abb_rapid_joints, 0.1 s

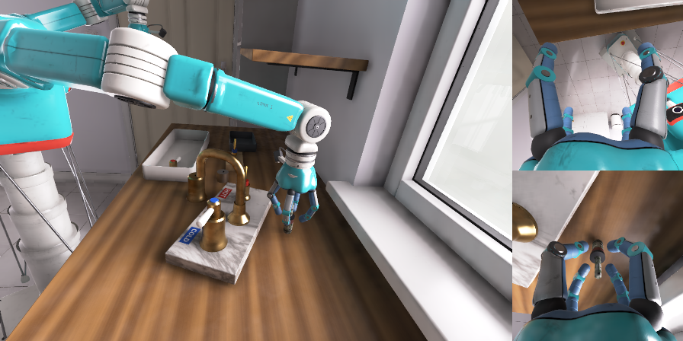R joints 60 82 -78 49 108 -74 42, 434 -694 52, 0 0 -100, 43 -90 0, 40, tips 0 -26 123, 27 0 123, 0 27 123, -26 0 123. L joints 108 42 -70 95 -68 98 -11, 412 74 298, 0 0 -100, 0 -100 0, 126, tips 0 73 123, 73 0 123, 0 -73 123, -73 0 123. Torso joints 403. Base. Camera 46 -966 379, 63 64 -44, 74 -67 9
T_ROB_R: MoveAbsJ [60.1,82.3,-77.8,48.9,108.3,-74.3,41.5], vmax, fine, tool0;
T_ROB_R: g_MoveTo 39.8;
T_ROB_R: Set_thumb [0.0,-26.3,123.1];
T_ROB_R: Set_index [26.9,0.0,122.8];
T_ROB_R: Set_middle [0.0,26.9,122.9];
T_ROB_R: Set_ring [-26.2,0.0,122.8];
T_ROB_L: MoveAbsJ [108.2,42.2,-69.9,95.3,-67.7,97.7,-11.4], vmax, fine, tool0;
T_ROB_L: g_MoveTo 126.1;
T_ROB_L: Set_thumb [0.0,72.7,123.1];
T_ROB_L: Set_index [72.8,0.0,123.1];
T_ROB_L: Set_middle [0.0,-72.8,123.1];
T_ROB_L: Set_ring [-72.8,0.0,123.1];
Set_torso [403.4];
Set_base [0.0,0.0,0.0];

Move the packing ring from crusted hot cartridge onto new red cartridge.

T_ROB_R: MoveAbsJ [59.8,82.1,-77.7,48.8,108.3,-74.0,41.5], vmax, fine, tool0;
T_ROB_R: Set_index [27.0,0.0,122.7];
T_ROB_R: Set_middle [0.0,26.2,122.8];
T_ROB_R: Set_ring [-26.3,0.0,122.8];
Set_base [-0.1,0.0,0.0];
